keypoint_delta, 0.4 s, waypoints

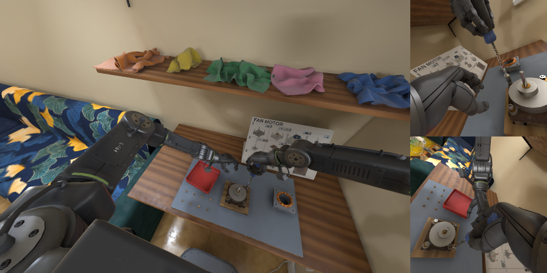R 201 507 297, -2 100 -7, -73 3 69, 21, tips 12 19 104, 20 52 105, 6 53 105, -9 36 47, -18 35 43. L 134 613 364, 39 91 -17, -91 35 -23, 26, tips 12 -20 104, 20 -59 106, 5 -58 105, -8 -34 55, -18 -33 50. Base. Camera 755, 0 71 70, 100 0 0

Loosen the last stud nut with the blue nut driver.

R505498495460501518519499512t500512497i499498499m499492497r500499500l500500500 L500500500496502499504499501t500500500i500500499m500500500r500500500l500500499 B500500500
